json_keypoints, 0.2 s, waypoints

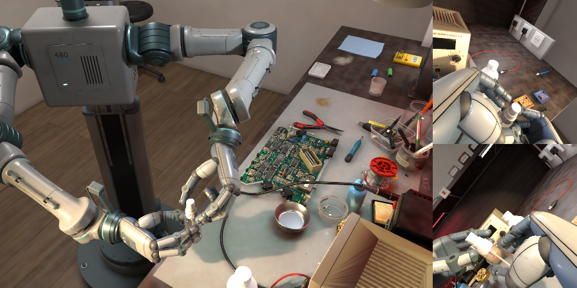R 608 287 112, -30 95 3, 95 30 1, 25, tips 14 28 122, 23 67 123, 5 68 123, -8 29 64, -17 31 57. L 603 299 152, 42 -72 -55, -80 -58 16, 37, tips 15 -21 122, 24 -73 123, 6 -73 123, -9 -31 78, -19 -32 71. Camera 1054 307 694, -76 6 -65, 7 100 0
{"right": {"points": [644.3, 172.1, 108.0, 587.0, 279.8, 111.5, 629.7, 293.2, 111.9], "thumb": [14.2, 27.5, 122.0], "index": [23.4, 66.8, 122.8], "middle": [5.4, 67.6, 122.7], "ring": [-7.8, 28.8, 64.4], "little": [-16.8, 30.8, 56.7]}, "left": {"points": [552.1, 385.1, 217.9, 579.8, 281.8, 156.3, 625.3, 315.3, 147.2], "thumb": [15.2, -21.2, 121.7], "index": [23.6, -73.5, 122.6], "middle": [6.4, -73.3, 123.2], "ring": [-8.7, -31.3, 78.2], "little": [-18.6, -32.1, 70.5]}}

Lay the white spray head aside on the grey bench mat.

{"right": {"points": [644.2, 172.2, 108.2, 594.4, 282.2, 111.7, 622.2, 291.0, 112.0], "thumb": [17.8, 52.5, 113.0], "index": [22.1, 53.8, 119.6], "middle": [5.3, 55.1, 117.7], "ring": [-8.0, 29.0, 62.8], "little": [-16.3, 30.7, 57.6]}, "left": {"points": [557.1, 393.5, 207.7, 576.7, 284.7, 153.1, 626.8, 311.4, 147.6], "thumb": [15.2, -21.3, 121.7], "index": [23.6, -74.1, 122.5], "ring": [-8.8, -31.3, 77.8], "little": [-18.0, -32.4, 70.6]}}
